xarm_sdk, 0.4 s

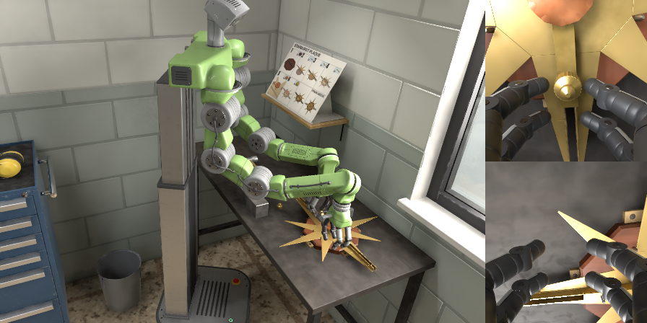R 520 -285 921, 0 0 -100, -43 90 0, 38, tips 19 -27 146, 18 27 147, -18 27 146, -18 -27 146. L 492 -39 876, 0 0 -100, -90 -43 0, 32, tips 19 24 147, 18 -24 147, -18 -23 146, -18 23 146. Base. Camera 240 -1457 1864, -5 88 -48, 100 8 5
right.set_servo_cartesian([520.4, -284.7, 920.6, 179.9, -0.1, -154.3])
right.set_gripper_position(257)
right.move_thumb(18.6, -27.1, 146.3)
right.move_index(18.4, 27.1, 146.7)
right.move_middle(-18.4, 26.8, 146.4)
right.move_ring(-18.4, -26.8, 146.2)
left.set_servo_cartesian([491.8, -38.8, 875.7, 179.9, -0.2, -64.6])
left.set_gripper_position(217)
left.move_thumb(18.8, 24.3, 146.7)
left.move_index(18.4, -23.9, 146.6)
left.move_middle(-18.4, -22.9, 146.5)
left.move_ring(-18.4, 23.0, 146.1)
base.move(0.0, 0.0, 0.0)

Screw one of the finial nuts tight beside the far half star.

right.set_servo_cartesian([520.5, -284.8, 920.5, 179.9, -0.1, -154.3])
right.set_gripper_position(256)
right.move_thumb(18.6, -26.7, 146.1)
right.move_index(18.4, 27.2, 146.2)
right.move_middle(-18.4, 26.6, 146.5)
right.move_ring(-18.4, -27.1, 146.3)
left.set_servo_cartesian([483.8, -48.2, 875.5, 179.9, 0.0, -25.1])
left.move_thumb(18.9, 24.0, 146.6)
left.move_index(18.4, -23.6, 146.5)
left.move_middle(-18.4, -23.3, 146.4)
left.move_ring(-18.4, 23.5, 146.1)
base.move(0.1, -0.1, 0.0)
